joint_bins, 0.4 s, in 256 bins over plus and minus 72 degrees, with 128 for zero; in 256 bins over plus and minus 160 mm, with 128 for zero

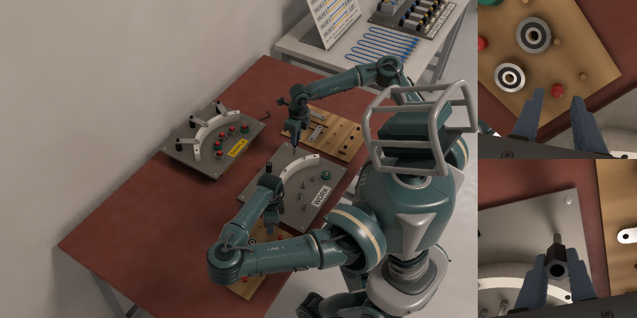R joints 109 26 -113 88 -72 77 -135, 500 -114 83, 0 0 -100, 21 -98 0, 22. L joints 99 61 -104 134 -91 83 -57, 324 214 42, 0 0 -100, 78 -63 0, 31. Torso joints 382. Base. Camera -215 813 1239, 51 -45 -74, -69 -72 -3

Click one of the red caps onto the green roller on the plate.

127 128 128 128 128 127 128 0 127 128 127 128 127 127 128 71 128 128 128 128
